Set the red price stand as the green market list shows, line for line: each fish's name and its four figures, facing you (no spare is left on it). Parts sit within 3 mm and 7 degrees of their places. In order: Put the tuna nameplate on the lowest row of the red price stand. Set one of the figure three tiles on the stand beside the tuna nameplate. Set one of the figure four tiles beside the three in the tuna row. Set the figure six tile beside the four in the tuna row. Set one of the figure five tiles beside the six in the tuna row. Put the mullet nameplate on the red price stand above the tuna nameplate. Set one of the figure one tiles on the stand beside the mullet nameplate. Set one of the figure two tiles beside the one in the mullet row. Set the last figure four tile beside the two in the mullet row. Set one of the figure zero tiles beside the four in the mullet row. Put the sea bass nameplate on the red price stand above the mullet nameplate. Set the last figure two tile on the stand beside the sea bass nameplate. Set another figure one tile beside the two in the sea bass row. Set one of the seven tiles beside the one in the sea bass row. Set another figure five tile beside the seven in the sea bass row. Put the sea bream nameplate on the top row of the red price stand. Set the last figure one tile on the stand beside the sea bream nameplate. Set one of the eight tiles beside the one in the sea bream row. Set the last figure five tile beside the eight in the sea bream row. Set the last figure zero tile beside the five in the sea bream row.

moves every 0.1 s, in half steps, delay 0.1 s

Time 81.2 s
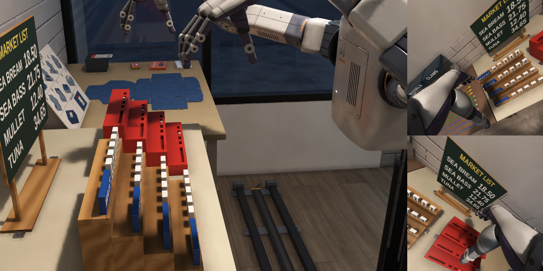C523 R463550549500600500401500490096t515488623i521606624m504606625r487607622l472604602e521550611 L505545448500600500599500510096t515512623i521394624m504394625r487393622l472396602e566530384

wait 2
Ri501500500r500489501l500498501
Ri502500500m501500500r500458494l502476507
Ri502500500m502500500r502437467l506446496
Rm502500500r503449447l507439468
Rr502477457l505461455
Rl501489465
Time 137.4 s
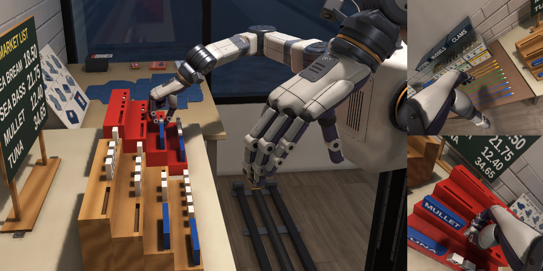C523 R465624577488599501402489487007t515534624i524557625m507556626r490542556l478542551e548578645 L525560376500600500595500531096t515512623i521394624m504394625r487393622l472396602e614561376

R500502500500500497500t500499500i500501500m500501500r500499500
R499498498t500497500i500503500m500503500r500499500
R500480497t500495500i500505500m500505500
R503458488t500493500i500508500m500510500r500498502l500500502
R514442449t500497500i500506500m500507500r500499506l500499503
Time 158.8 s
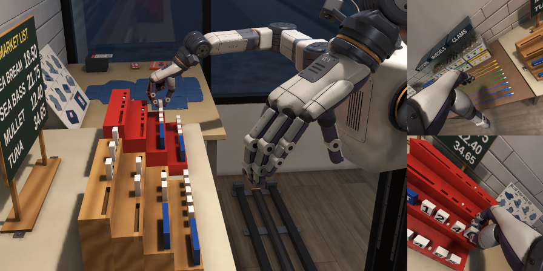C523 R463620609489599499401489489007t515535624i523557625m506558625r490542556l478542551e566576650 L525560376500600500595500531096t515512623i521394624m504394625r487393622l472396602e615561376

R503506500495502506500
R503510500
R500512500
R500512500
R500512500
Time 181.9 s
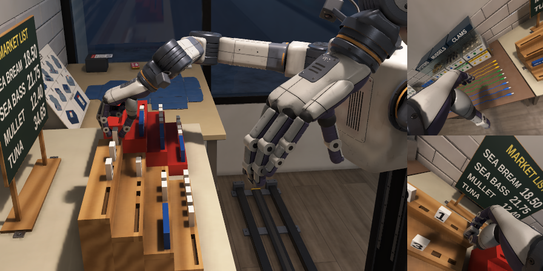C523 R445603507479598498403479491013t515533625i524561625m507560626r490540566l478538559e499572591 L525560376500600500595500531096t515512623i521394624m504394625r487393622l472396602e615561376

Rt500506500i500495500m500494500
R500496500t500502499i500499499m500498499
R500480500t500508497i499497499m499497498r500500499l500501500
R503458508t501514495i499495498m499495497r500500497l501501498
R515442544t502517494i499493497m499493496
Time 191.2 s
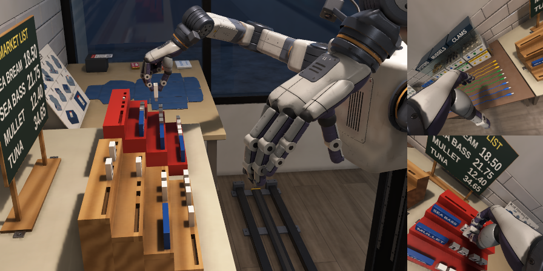C523 R462596579487599498401487489007t515535624i524558625m506558625r490542556l478542551e543574643 L525560376500600500595500531096t515512623i521394624m504394625r487393622l472396602e614561376

R436526601500500500500
R451546572
R471560542
R489554516
R495538504
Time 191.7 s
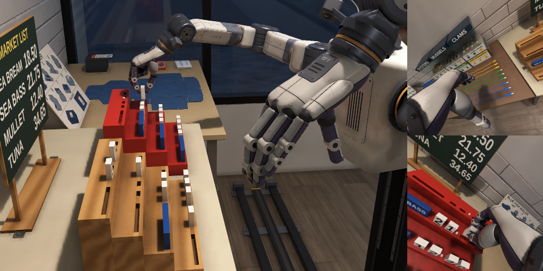C523 R450606598488599498401488489007t515535624i524558625m506558625r490542556l478542551e549576646 L525560376500600500595500531096t515512623i521394624m504394625r487393622l472396602e614561376

R499520498
R502508499
hold
hold
hold
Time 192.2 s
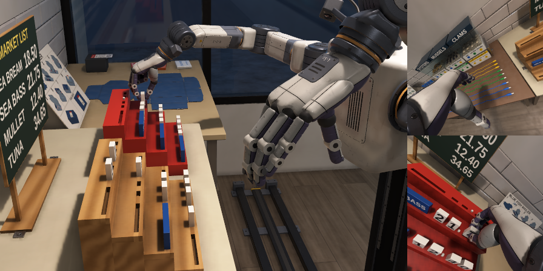C523 R450610598488599498401487489007t515535624i524558625m506558625r490542556l478542551e550577646 L525560376500600500595500531096t515512623i521394624m504394625r487393622l472396602e614561376

hold
R500502500503500500500
R500504500
R500508500
R500512500
R500514500
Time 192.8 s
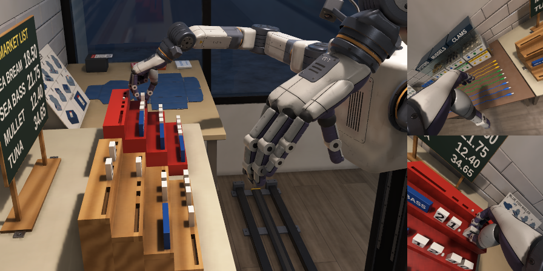C523 R450611598487599499401487489007t515535624i524558625m506558625r490542556l478542551e550577646 L525560376500600500595500531096t515512623i521394624m504394625r487393622l472396602e614561376

R500512500
R500512500
R500508500
hold
hold
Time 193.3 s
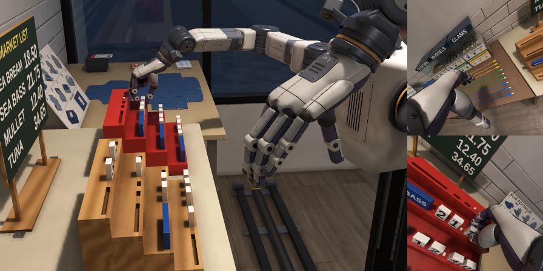C523 R450614598487599499401487489007t515535624i524558625m506557625r490542556l478542551e550577646 L525560376500600500595500531096t515512623i521394624m504394625r487393622l472396602e614561376

Rt501512496i499495499m500495498r500501500
Rt500505498i500498499m500498499
Rt500499500i500501500m500501500r500499500
R500496500499500498500t500497500i500503500m500503500r500499500
R500478497t500495500i500505500m500505500
R504458485t500494500i500507500m500507500r500499502l500499501
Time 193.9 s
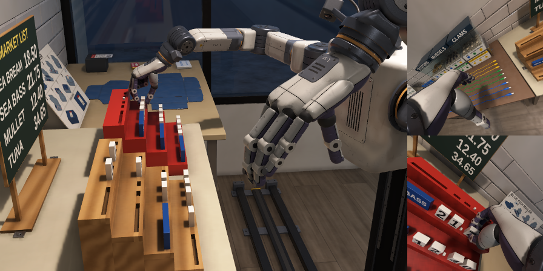C523 R450614598488599499401488489011t515533624i524559625m506559625r490542556l478542551e550577646 L525560376500600500595500531096t515512623i521394624m504394625r487393622l472396602e614561376

R513448448t500496500i500504500m500505500r500499506l501498505
R526450408l500498504
R534460382501502502500l501498504e452484476
R538472371r500500502l501498503e442480469
R540484367500500503500r500500502e433480461
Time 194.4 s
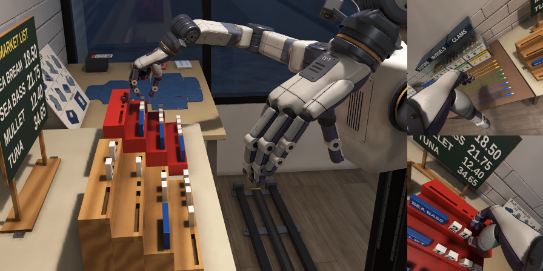C523 R454603582488599499401488489022t515528624i524565625m506565625r490540562l478539555e543575643 L525560376500600500595500531096t515512623i521394624m504394625r487393622l472396602e615560376

R540492367498500504500r500500502l500500502e428482454
R539498365499500506500r500500502e421476442
R538504368r500500502
R540510367500500503500l500501501
R540516367498500504500r500500501
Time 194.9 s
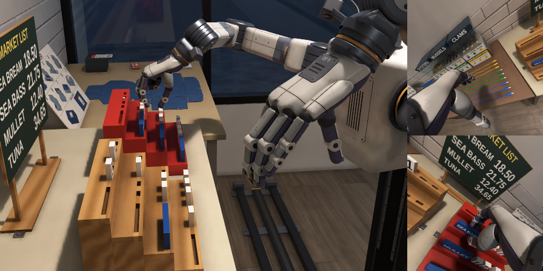C523 R464601548484599499402484490022t515528624i524565625m506566625r490540565l478538558e524570630 L525560376500600500595500531096t515512623i521394624m504394625r487393622l472396602e615561376

R538524368498500504500
R537528370500500503500
R534534369500500503500e431490372
R528538371500500503500e443496368
R513544375e454512367
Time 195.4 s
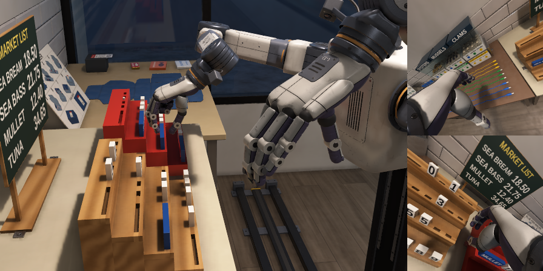C523 R474607514481598498402481490022t515528624i524565625m506566625r490540566l478539559e503567601 L525560376500600500595500531096t515512623i521394624m504394625r487393622l472396602e615561376

R499548383e467520377
R491554409498500501500e480524407
R494556442e490530440
R497550472
R500536493
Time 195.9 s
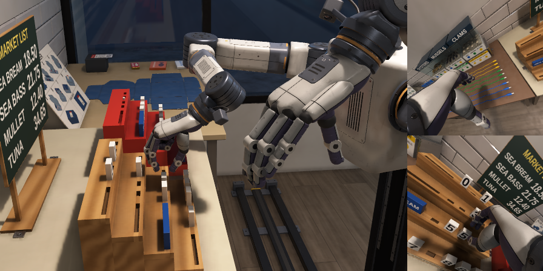C523 R475620488479598498403479491022t515528624i524565625m506566625r490540566l478539559e495572574 L525560376500600500595500531096t515512623i521394624m504394625r487393622l472396602e614561376

R498520501
R501506502500500500500
R500500500
hold
hold
Rt500505500i500496500m500495500
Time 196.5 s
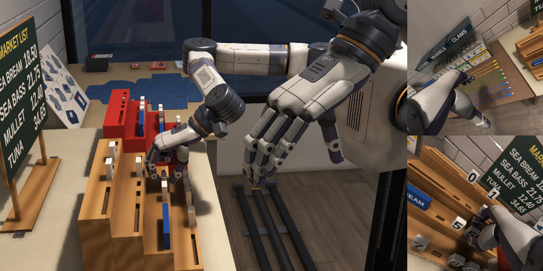C523 R475625487479598498403479491022t515528624i524565625m506566625r490540566l478539559e495574573 L525560376500600500595500531096t515512623i521394624m504394625r487393622l472396602e615561376

hold
Rt500505500i500496500m500495500
R500500500500500497500t500505500i500495500m500495500
Rt500504500m500495500
R498496501t500502500i500495500m500494500
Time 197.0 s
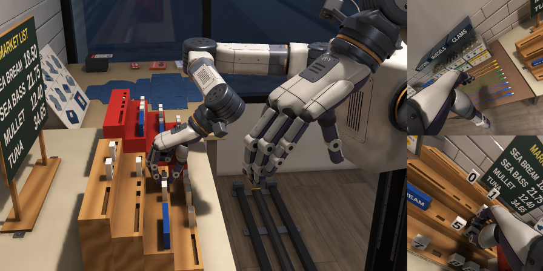C523 R475625487480598498402480491010t515534625i524559625m506559626r490540566l478539559e495574573 L525560376500600500595500531096t515512623i521394624m504394625r487393622l472396602e615561376

R500480503t500504499i499499500m500498499
R502460509t501510497i499497499m500497498r500500498l501500499
R505444544t501516494i498496497m499495496r500500497l501500497
R508438584i499494497
R506442614499500498500t501515495i499492498m499492497r500500497l501500497
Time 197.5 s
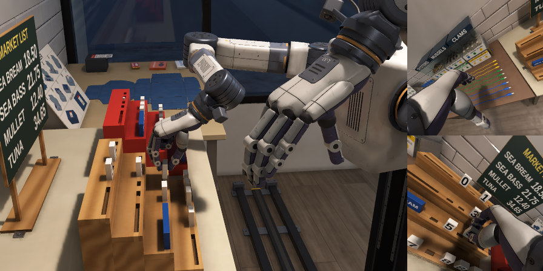C523 R475616493480598498402480491007t515536624i523558625m506558625r490540564l479539557e496571577 L525560376500600500595500531096t515512623i521394624m504394625r487393622l472396602e615561376

R498450624500500497500i499492498r500500497
R484456625l500500498
R473456623500500497500m500493497r500500497l500500498
R467458622500500497500
R466460624500500497500r500501497l500501498
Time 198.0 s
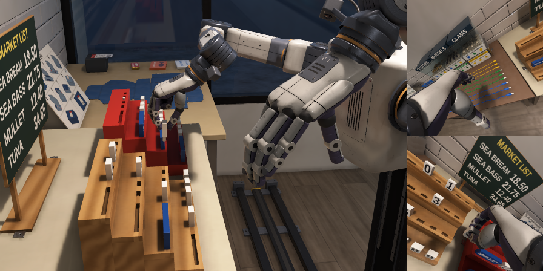C523 R472603524482598498402482491007t515535624i524557625m506557625r490540560l479539554e507567608 L525560376500600500595500531096t515512623i521394624m504394625r487393622l472396602e615561376

R464462625502500496500
R462464626
R464468625500500497500r500501498l500501499
R465468626500500497500
R465470626500500497500
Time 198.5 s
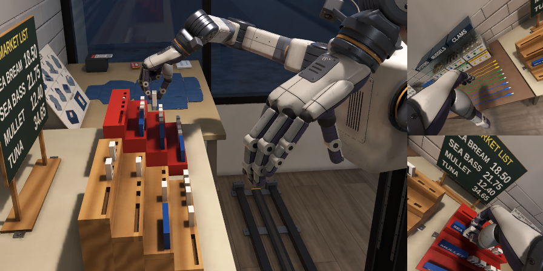C523 R463594556485599498402485490007t515535624i524557625m506557625r490541557l478541552e527570632 L525560376500600500595500531096t515512623i521394624m504394625r487393622l472396602e615561376

R464472628500500497500r499502499l500501499
R464476625
R464478628
R465490626502500499500
R467508622
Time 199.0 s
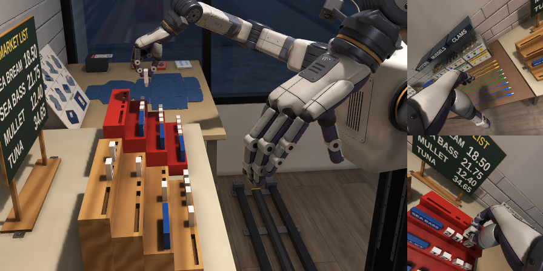C523 R454588589487599498401487490007t515535624i524557625m506557625r490543556l478542551e542573642 L525560376500600500595500531096t515512623i521394624m504394625r487393622l472396602e615561376

R472546599
R481580567500500500500
R490592533
R497582512
R500560500
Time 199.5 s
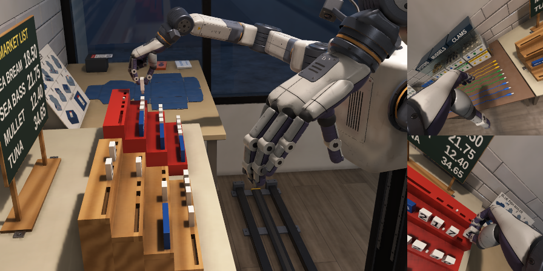C523 R449603608488599498401488490007t515535624i524557625m506557625r490543556l478542551e551576646 L525560376500600500595500531096t515512623i521394624m504394625r487393622l472396602e615561376

R500538497
R502520499500500500500
hold
hold
hold
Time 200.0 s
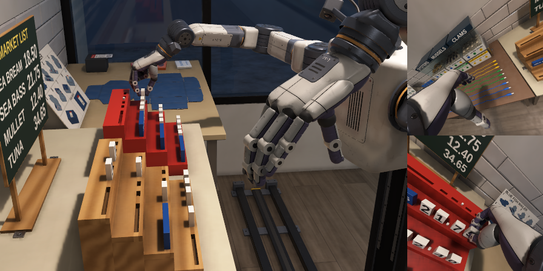C523 R449610608488599498401488490007t515535624i524557625m506557625r490543556l478542551e553577647 L525560376500600500595500531096t515512623i521394624m504394625r487393622l472396602e615561376

hold
R498500501498498501500
R498504501
R498510501
R500512500
R500512500
R500512500
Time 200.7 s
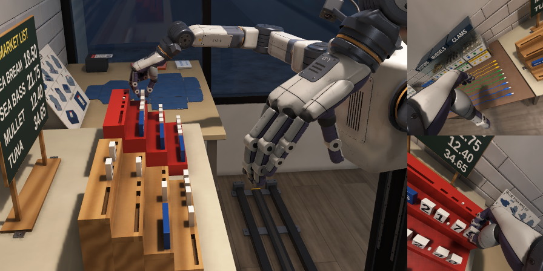C523 R449612608487599497401487489007t515535624i524557625m506557625r490543556l478542551e553577647 L525560376500600500595500531096t515512623i521394624m504394625r487393622l472396602e615561376

R500512500
R500508500
hold
hold
Rt501509497i499496498m500496498
Rt500502500i500499500m500499500
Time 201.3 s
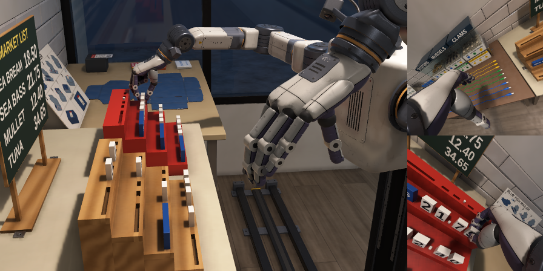C523 R449614608487599497401487489007t515535624i524557625m506557625r490543556l478542551e554577647 L525560376500600500595500531096t515512623i521394624m504394625r487393622l472396602e615561376

Rt500498500i500502500m500502500
R500496500500500497500t500496500i500504500m500504500
R500478500t500494500i500507500m500508500r500499501l500499501
R501456494500500500500m500507500r500499502
R508440467t500497500m500504500r500498506l501498505
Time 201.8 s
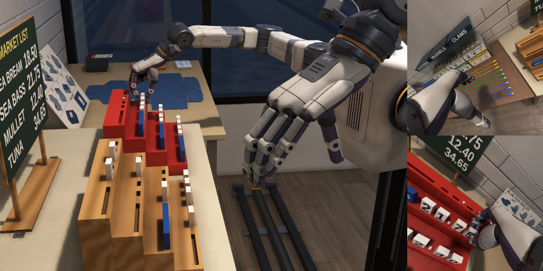C523 R449611608488599498401488489019t515530625i524563625m507563626r490543556l478542551e553577647 L525560376500600500595500531096t515512623i521394624m504394625r487393622l472396602e615561376

R517438432r500499504l501499503
R522458396r501497504l501499506
R527490377501500502500r500499505
R529508366l501499504
R532514366r500501503l500500502
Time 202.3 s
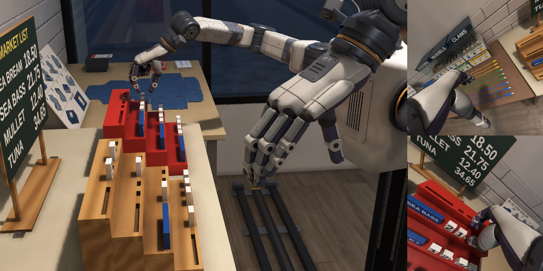C523 R454602585487599498401487489022t515528624i524565626m507566626r490540564l479540558e546576644 L525560376500600500595500531096t515512623i521394624m504394625r487393622l472396602e615561376

R530512364498500501500l500500501e429494459
R532512366500500503500r500500501e423492451
R532512366500500503500e417490440
R532514363500500503500e410494427
R530514367e411494415
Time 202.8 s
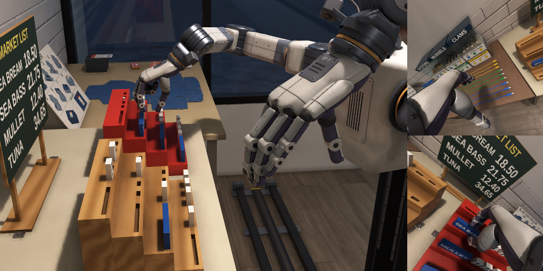C523 R462605551485599498402485489023t515528624i524565626m507566626r490540566l478539559e527574633 L525560376500600500595500531096t515512623i521394624m504394625r487393622l472396602e614561376

R530514367500500503500e413490401
R530514367
R530512364500502503500
R530512364500502503500
R532514366
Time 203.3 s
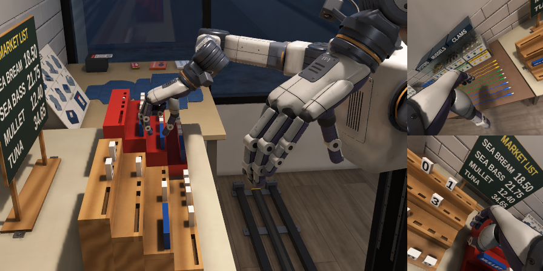C523 R469608516482598498402482490023t515528624i524565626m507566626r490540566l478539559e505573607 L525560376500600500595500531096t515512623i521394624m504394625r487393622l472396602e614561376

R533514365500500503500
R533514365
R530512364500500503500
R530512367
R530512364
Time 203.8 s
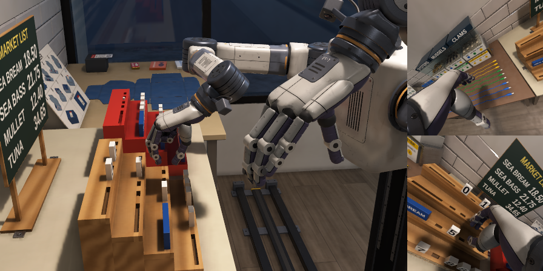C523 R477612482481598498402480491023t515528624i524565626m507566626r490540566l478539559e495573571 L525560376500600500595500531096t515512623i521394624m504394625r487393622l472396602e614561376

R524514366e520480364
R508516368500500503500
R492518376
R487532402e529526418
R489544436e522536443
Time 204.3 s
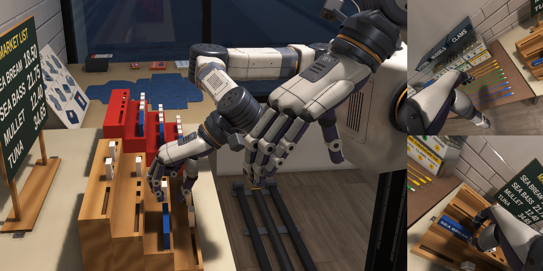C523 R480616449479598499403479491023t515528624i524565626m507566626r490540566l478539559e500571537 L525560376500600500595500531096t515512623i521394624m504394625r487393622l472396602e614561376

R493544470e511534472
R496536491e502526493
R497518500
hold
hold
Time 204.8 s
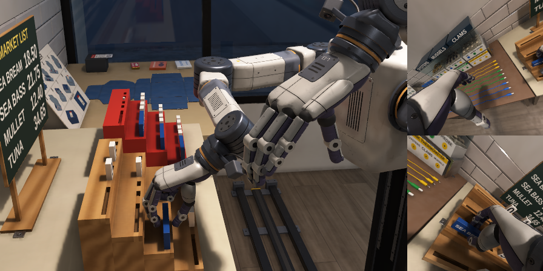C523 R479624443479598498403479491023t515528624i524565626m507566626r490540566l478539559e504577529 L525560376500600500595500531096t515512623i521394624m504394625r487393622l472396602e614561376

hold
R498500501
hold
hold
R500500503
hold
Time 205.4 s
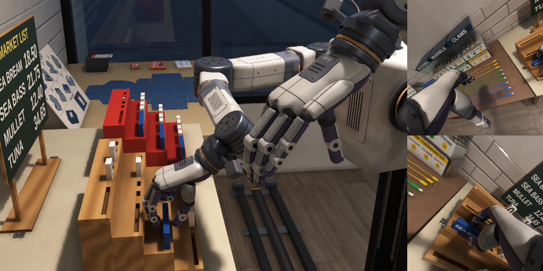C523 R479624443479598498403479491023t515528624i524565626m507566626r490540566l478539559e504578529 L525560376500600500595500531096t515512623i521394624m504394625r487393622l472396602e614561376

hold
hold
Rt500505500i500494500m500494500
hold
R499500498499500498500t500505500i500494500m500494500
Rt500505500i500494500m500494500
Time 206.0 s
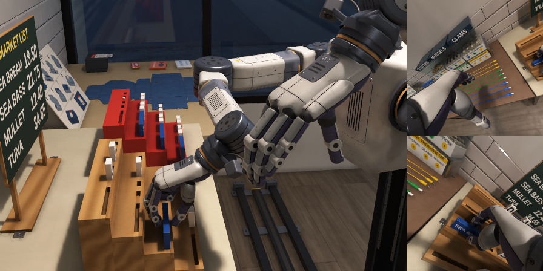C523 R479624443479598498403479491015t515531625i524561626m507561626r490540566l478539559e503578529 L525560376500600500595500531096t515512623i521394624m504394625r487393622l472396602e614561376

R500500500500500497500t500505500i500494500m500494500
R500496500t500501499i500497499m500498499
R500478503t501507498i499497498m499497498r500500499
R499456508t501513496i498496498m499496497r500500497l500500497
R489436541t502517495i498494498m499494497l501500497
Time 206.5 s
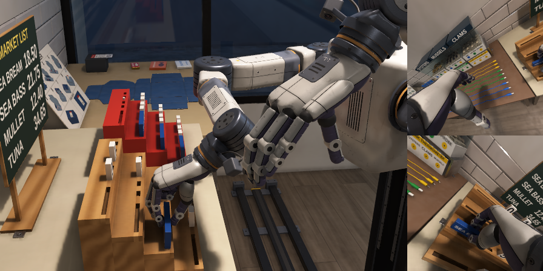C523 R479623443481598498402481491009t515532625i524557625m507557626r490540566l478539559e503577529 L525560376500600500595500531096t515512623i521394624m504394625r487393622l472396602e614561376

R476428581r500500497
R467436612500500497500t501515495i499492497m500493497r500500497l501501498
R464448628l501500498e470480623
R463458630500500497500r500500497l500500498
R463462630500500497500r500500497l500500498
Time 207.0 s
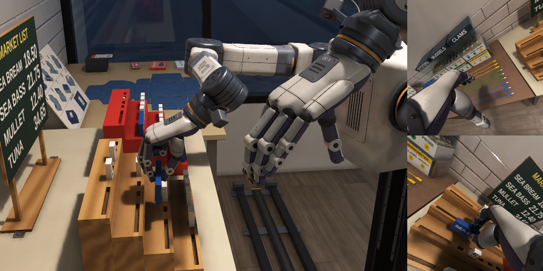C523 R473607464482598498402481491007t515535624i524557625m506557625r490540561l479540555e497568550 L525560376500600500595500531096t515512623i521394624m504394625r487393622l472396602e615561376

R463464630500500497500
R462466632500502497500r500501498l500501498
R461470635502502496500
R463472633501500494500
R463474633r500501499l500501498
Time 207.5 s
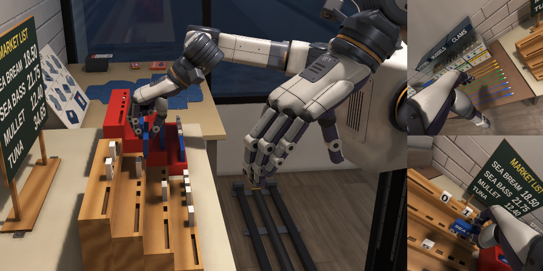C523 R463598497484599498402484491007t515535625i524556625m507557625r490540558l478541553e497566584 L525560376500600500595500531096t515512623i521394624m504394625r487393622l472396602e615561376

R463476633500500497500
R461480635500502497500
R458484634r499501499
R444488625
R433496613
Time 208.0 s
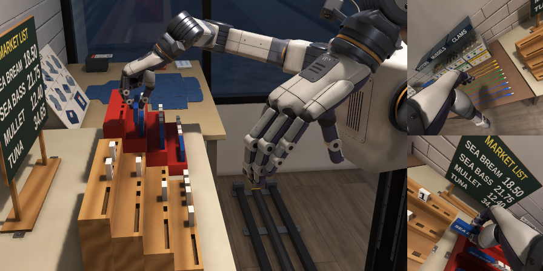C523 R453593532486599498401486492007t515535625i524556625m507557625r490542557l478542551e509568613 L525560376500600500595500531096t515512623i521394624m504394625r487393622l472396602e615561376

R435510594
R449524571
R470534537
R490538513
R500526500500500500500
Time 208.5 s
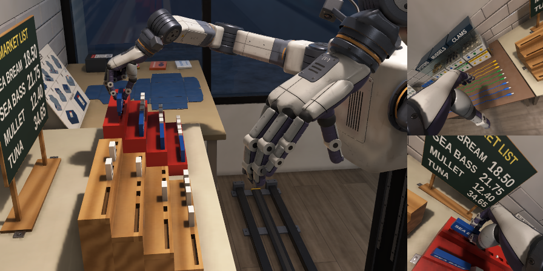C523 R440596553487599498401487492007t515535625i524556625m507557625r490542556l478542551e517572623 L525560376500600500595500531096t515512623i521394624m504394625r487393622l472396602e615561376

hold
hold
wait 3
R500500497
hold
hold
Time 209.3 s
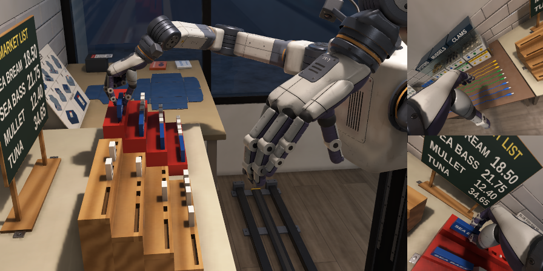C523 R440600553487599498401487492007t515535625i524556625m507557625r490542556l478542551e517573624 L525560376500600500595500531096t515512623i521394624m504394625r487393622l472396602e614561376

hold
R500500500500500497500
R498502501498500491500
R496506501500500490500
R497510500
R499512498
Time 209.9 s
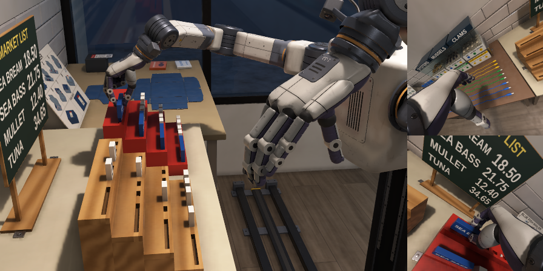C523 R440600553491600498401491492007t515535625i524556625m507557625r490542556l478542551e516573623 L525560376500600500595500531096t515512623i521394624m504394625r487393622l472396602e614561376

R500512500
R500512500
R502514499
hold
R500506497
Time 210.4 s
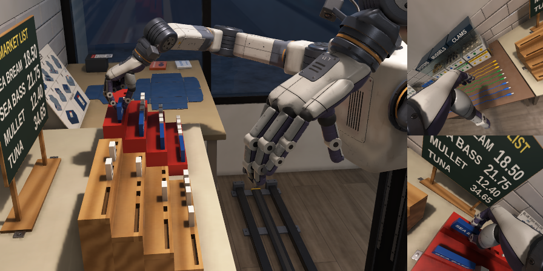C523 R440603554492600498401492492007t515534625i524556625m507557625r490542556l478542551e517573623 L525560376500600500595500531096t515512623i521394624m504394625r487393622l472396602e614561376

hold
hold
hold
hold
R500502500
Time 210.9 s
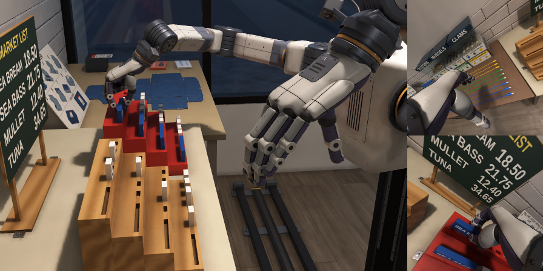C523 R440604553492600498401492492007t515534624i524556625m507557625r490542556l478542551e516574623 L525560376500600500595500531096t515512623i521394624m504394625r487393622l472396602e615561376

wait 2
R500502500499500498500t501510497i499496499m500496499r500501500
Rt500502500i500499500m500499500r500501500
Rt500498500i500502500m500502500r500499500
R500500500t500496500i500503500m500504500r500499500
R500484497t500493500i500508500m500508500r500499501l500499501
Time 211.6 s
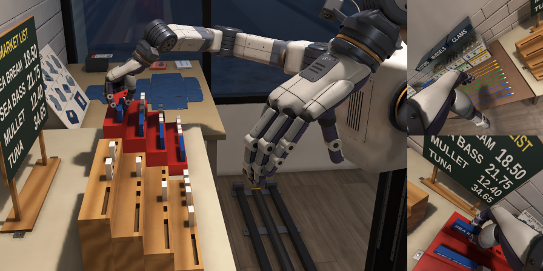C523 R440604553492600498401492492009t515533625i524558626m507558626r490542556l478542551e516574623 L525560376500600500595500531096t515512623i521394624m504394625r487393622l472396602e615561376

R502464489t500494500m500507500r500500504
R508452451t500498500m500504500r500499503l500499504
R520456410500500503500r500499506
R526470378500500507500i499500500l501499506
R528484371502500509500r500500504e453478425
